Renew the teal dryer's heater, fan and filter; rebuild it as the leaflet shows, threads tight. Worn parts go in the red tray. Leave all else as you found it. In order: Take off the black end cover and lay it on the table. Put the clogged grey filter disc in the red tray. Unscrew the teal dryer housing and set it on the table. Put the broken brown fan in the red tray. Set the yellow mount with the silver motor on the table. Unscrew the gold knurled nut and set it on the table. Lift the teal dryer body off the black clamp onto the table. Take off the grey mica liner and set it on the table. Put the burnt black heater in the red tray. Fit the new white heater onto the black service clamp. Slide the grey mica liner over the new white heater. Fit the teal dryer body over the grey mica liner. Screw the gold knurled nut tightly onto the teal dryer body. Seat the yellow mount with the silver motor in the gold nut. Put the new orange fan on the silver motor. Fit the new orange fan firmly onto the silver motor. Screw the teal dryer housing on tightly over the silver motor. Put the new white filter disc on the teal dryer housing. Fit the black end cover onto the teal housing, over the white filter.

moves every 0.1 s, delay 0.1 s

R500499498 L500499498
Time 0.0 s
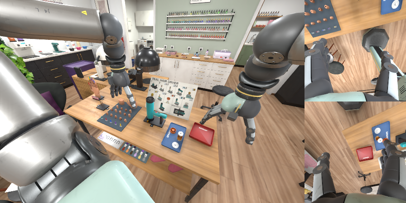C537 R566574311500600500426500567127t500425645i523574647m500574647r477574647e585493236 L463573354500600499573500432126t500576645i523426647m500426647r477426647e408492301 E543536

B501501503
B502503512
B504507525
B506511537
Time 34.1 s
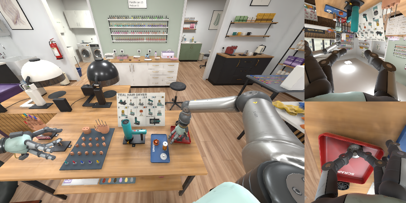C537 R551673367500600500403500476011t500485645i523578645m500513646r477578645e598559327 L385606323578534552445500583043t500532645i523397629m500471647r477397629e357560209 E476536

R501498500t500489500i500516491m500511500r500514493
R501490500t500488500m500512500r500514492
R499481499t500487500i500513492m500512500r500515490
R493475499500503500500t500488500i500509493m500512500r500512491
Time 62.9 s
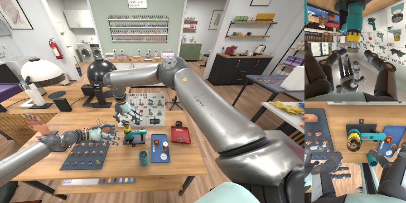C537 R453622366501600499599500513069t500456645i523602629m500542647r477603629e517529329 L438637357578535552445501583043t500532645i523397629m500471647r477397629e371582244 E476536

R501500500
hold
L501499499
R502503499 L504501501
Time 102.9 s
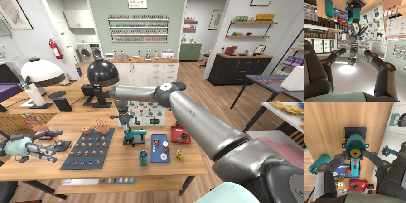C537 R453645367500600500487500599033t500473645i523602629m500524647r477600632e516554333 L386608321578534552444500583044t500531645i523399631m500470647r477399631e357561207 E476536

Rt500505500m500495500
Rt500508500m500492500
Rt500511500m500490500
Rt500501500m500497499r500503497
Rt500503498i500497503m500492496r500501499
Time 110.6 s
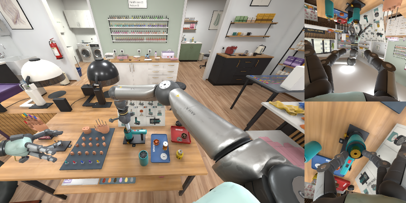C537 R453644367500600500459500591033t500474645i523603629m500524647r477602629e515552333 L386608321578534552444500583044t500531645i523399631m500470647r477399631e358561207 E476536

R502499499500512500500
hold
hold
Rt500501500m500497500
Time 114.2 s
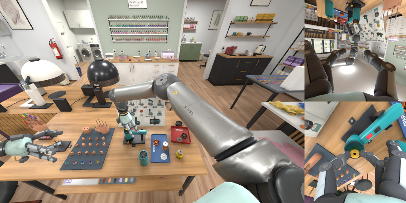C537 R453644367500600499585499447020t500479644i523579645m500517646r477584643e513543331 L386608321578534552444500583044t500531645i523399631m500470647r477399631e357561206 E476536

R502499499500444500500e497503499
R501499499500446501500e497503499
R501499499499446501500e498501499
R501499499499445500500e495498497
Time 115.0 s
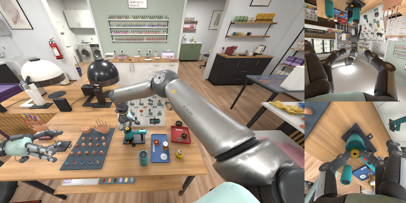C537 R453644367501600500551500586020t500480644i523579645m500517647r477584643e512539330 L386608321578534552444500583044t500531645i523399631m500470647r477399631e357561206 E476536

R502499499
hold
Rt500507498i500499500m500488496r500504497
R501499499500500500500t500502499m500496499r500502499
Rt500499500i500501500m500501500r500501500
Ri500501500
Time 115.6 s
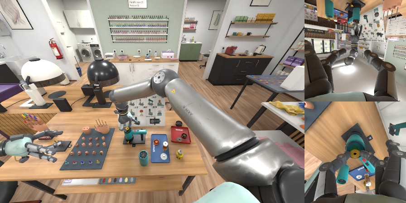C537 R453644367501600500548500588021t500480644i523578645m500518647r477583644e512539329 L386608321578534552444500583044t500531645i523399631m500470647r477399631e357561206 E476536

R502499499500501500500t500499500
R502500499500508500500t500499500m500500499
R502501499500518501500t500496500i500504498m500503499r500503498
R502500499500526500500t500495500m500506499
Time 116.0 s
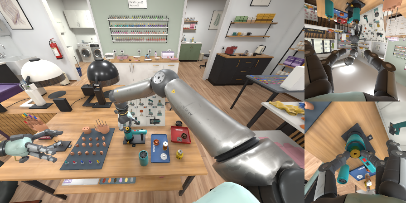C537 R453644367501600500551500586024t500478644i523579645m500520647r477584643e512539330 L386608321578534552444500583044t500531645i523399631m500470647r477399631e357561207 E476536

R502499499500530500500t500497500
R501499499501536500500i500510494m500503500r500508495
R502499499501542500500i500513492r500511492
R502499499500548500500i500513491
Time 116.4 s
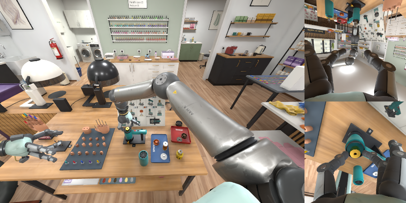C537 R453645367500600500579500561033t500475644i523583643m500525646r477587641e513543331 L386608321578534552444500583044t500531645i523399631m500470647r477399631e357561207 E476536

R502500499500551500500i500512491
R502500499501554500500r500504497
R502499499501554500500i500506495
R502499498500554500500t500499500r500504497e497510498
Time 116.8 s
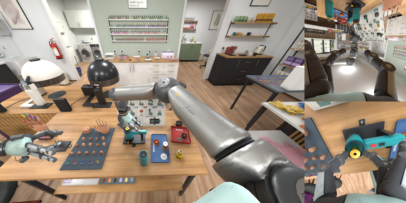C537 R453645367500600500598500481033t500475644i523599632m500525646r477594637e515548333 L386608321578534552444500583044t500531645i523399631m500470647r477399631e357561206 E476536

R501499499500555500500r500504496e494505498 Le501502503
R501499498500555500500r500504496e494503497
R501500498501555499500e495503498 Le501502503
R501498500501555500500r500503498e497499499
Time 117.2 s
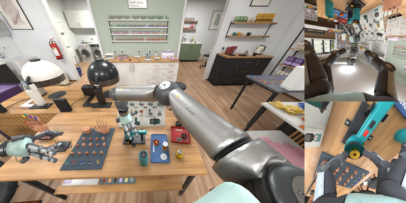C537 R453646367500600499554499416034t500474644i523602629m500525646r477597634e515552333 L386609320578534552444501583044t500531645i523399631m500470647r477399631e358562207 E476536

R502501498500556500500e497502499
R501496500500555500500r500504497
R502500498500555500500r500504496e496502498
R502500499501556500500e497499498
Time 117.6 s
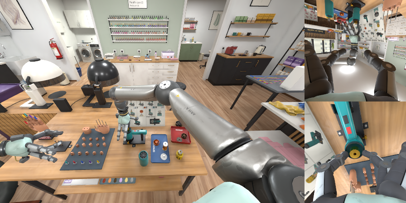C537 R452645367500600500475499403034t500474644i523602629m500525646r477599632e515552333 L386608321578534552444500583044t500531645i523399631m500470647r477399631e357561207 E476536

R502499500501556500500r500503497e497500498
R501499499500555500500r500502498e496503499
R502499499500555500500e496503498
R502499499500555500500e496502498
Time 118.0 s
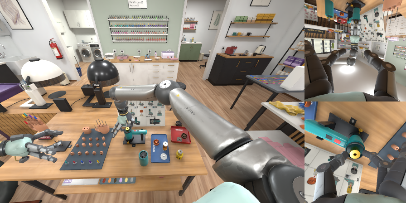C537 R452645367500600500412500453034t500474644i523602629m500525646r477599633e515550333 L386608321578534552444500583044t500531645i523399631m500470647r477399631e357561207 E476536

R502499499501555500500e495502498
R501499499501554500500r500502498e495502498 Le501500503
R502500499501555500500r500505496e496501498
R502500499500555500500e496503498 Le501506502
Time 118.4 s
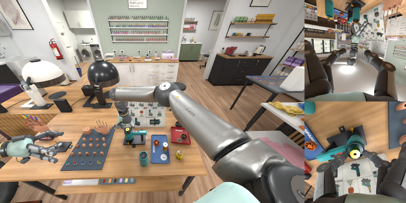C537 R452646367500600500405500532034t500474644i523602629m500525646r477597634e515552333 L386609321578534552444500583044t500531645i523399631m500470647r477399631e357561207 E476536

R502498500500555500500t500500501e496502498
R503500499500555500500
R502498499501551500500r500502498
R502500499501533500500
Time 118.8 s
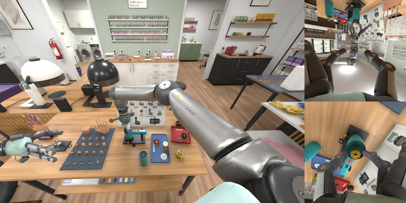C537 R453644367500600500459500591034t500474645i523602629m500525646r477601631e515552333 L386608321578534552444500583044t500531645i523399631m500470647r477399631e358561207 E476536

R502499499500511500500
Rr500503498
R501499499500500500500
Rr500502498
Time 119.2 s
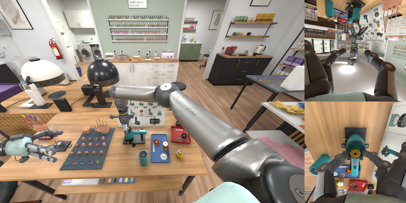C537 R453645367500600500487500599034t500474645i523602629m500525646r477601631e515554333 L386608321578534552444500583044t500531645i523399631m500470647r477399631e357561207 E476536

hold
Rt500503500m500499501
Rt500506500m500496501
Rt500509500m500492500
Rt500506500m500489500
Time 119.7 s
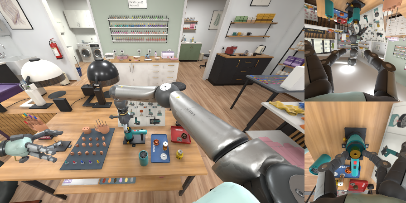C537 R453645367500600500487500599031t500476645i523602629m500524647r477603629e515554333 L386608321578534552444500583044t500531645i523399631m500470647r477399631e357561206 E476536

Rt500506500m500494500
Rt500503499m500497499
Rt500507497i500497503m500491496r500496503
Rt500511495i500494505m500485493r500494505
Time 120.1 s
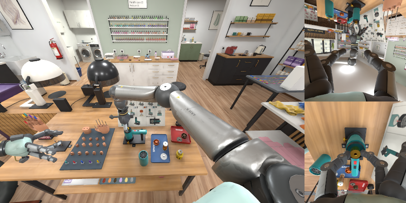C537 R452644367500600500487500599022t500480646i523602629m500519648r477603629e515554333 L386608321578534552444500583044t500531645i523399631m500470647r477399631e357561207 E476536

R502500499500498500500t500512495i500494505m500483493r500494505
R502499499500491500500i500494505r500494505
R502499499500483500500i500494505r500494505
R502499499500476500500i500493505r500493505e495492498
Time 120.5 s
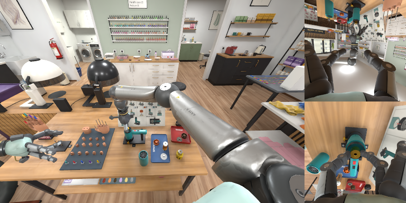C537 R453645367500600500478500598020t500481645i523596635m500518646r477596635e515554333 L386608321578534552444500583044t500531645i523399631m500470647r477399631e358561207 E476536

R501498499500470500500i500493505r500493504
R501499499500463501500i500494504r500493504
R501499499499458501500i500494504r500493504
R502499498499453500500r500493504
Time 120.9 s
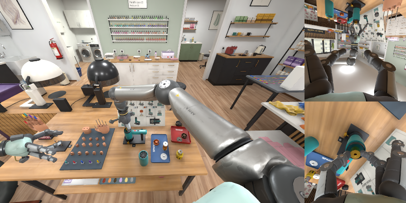C537 R453645367500600500435500576020t500481645i523588640m500518646r477587640e515550333 L386608321578534552444500583044t500531645i523399631m500470647r477399631e357561207 E476536

R501498498500448500500r500493504
R501498498500445500500e493486495
R502499498499445500500r500496502
R502499498499446500500e495496497
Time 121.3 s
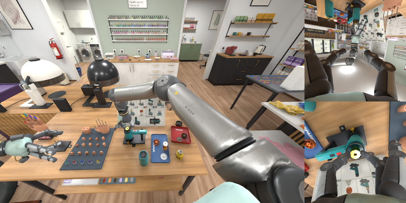C537 R453645367500600500400500508020t500481645i523585643m500518646r477580644e514545332 L386608320578534552444500583044t500531645i523399631m500470647r477399631e357561206 E476536

R501498498499445501500e498500499
R502499498499444501500e497503499
R502499498500445500500e497503499
R502498498500446500500e497503499
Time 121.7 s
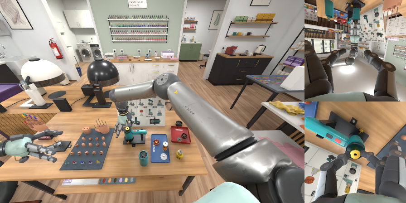C537 R453645367500600500427500432020t500481645i523585643m500518646r477579645e514543331 L386608320578534552444500583044t500531645i523399631m500470647r477399631e357561206 E476536

R502498498499445500500e495503498
R502499498499445500500e495503498
R502499498500446500500e497503499
R502499498500445500500e497503499
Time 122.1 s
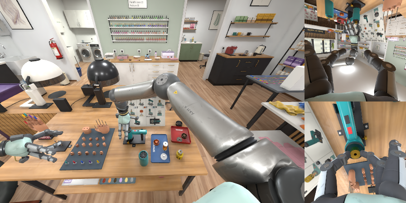C537 R453644367500600500489500401020t500481645i523585643m500518646r477579645e514543331 L386608320578534552444500583044t500531645i523399631m500470647r477399631e358561206 E476536

R502499498499446500500e497504499
R502499498499445500500e497504499
R503499498499445500500
R503499499499446500500e496500498
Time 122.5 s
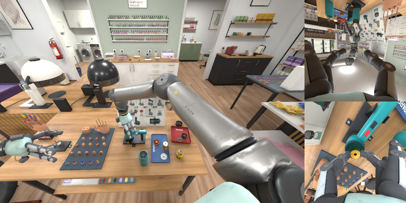C537 R453644367500600500566500425020t500481645i523585643m500518646r477579645e514543331 L386608320578534552444501583044t500531645i523399631m500470647r477399631e358561206 E476536

R503499499500445500500e497503499
R503499499500446500500e498506500
R503499500499446500500e496506499
R502500500499446500500e497503499
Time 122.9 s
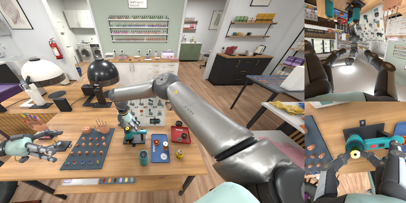C537 R453644367500600500600500507020t500481645i523585643m500518646r477579645e514543331 L386608321578534552444500583044t500531645i523399631m500470647r477399631e358561206 E476536

R502499499500446500500
R502499499500445500500e494494496
R502498499499449500500
R502499500499469501500
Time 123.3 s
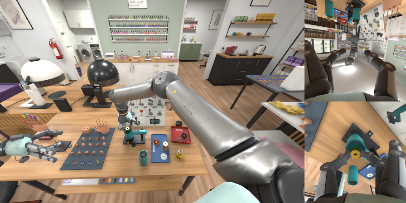C537 R453645367501600500563500577020t500481645i523585643m500518646r477579645e513541330 L386608321578534552444500583044t500531645i523399631m500470647r477399631e358561207 E476536

R502499500500489501500
hold
hold
hold
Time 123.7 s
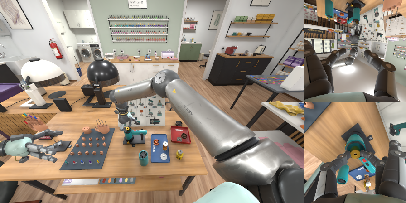C537 R453645367500600500547500588020t500481645i523585643m500518646r477579645e512539330 L386608321578534552444500583044t500531645i523399631m500470647r477399631e358561207 E476536

R502489499
R503481499
R513482497500504500500
R526489494500509500500
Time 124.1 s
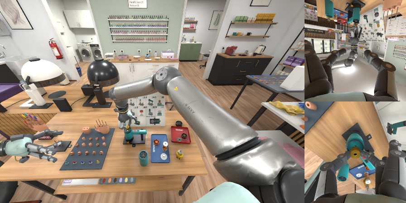C537 R454640367500600500548500587020t500481645i523585643m500518646r477579645e514537330 L386608321578534552444500583044t500531645i523399631m500470647r477399631e358561207 E476536

R539495492500513500500
R548498491500516500500
R551502489500517500500e549501513
R553503489500518500500e553507512
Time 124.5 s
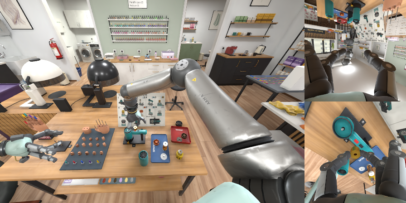C537 R470638364500600501565500576020t500481645i523585643m500518646r477579645e529532335 L386608321578534552444500583044t500531645i523399631m500470647r477399631e357561207 E476536

R553504489499518500500e551508508
R553505489499518500500
R552507489500518499500
R552508489500518499500
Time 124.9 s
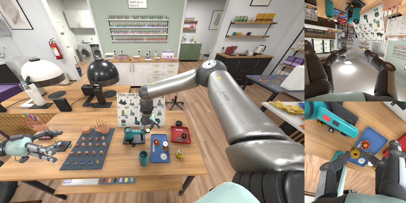C537 R493641360500600500583500555020t500481645i523585643m500518646r477579645e553534338 L386608321578534552444500583044t500531645i523399631m500470647r477399631e357561206 E476536

R552509489500518500500
R552510489500518500500e551516492
R553511490499518500500e551518489
R552513490499517500500
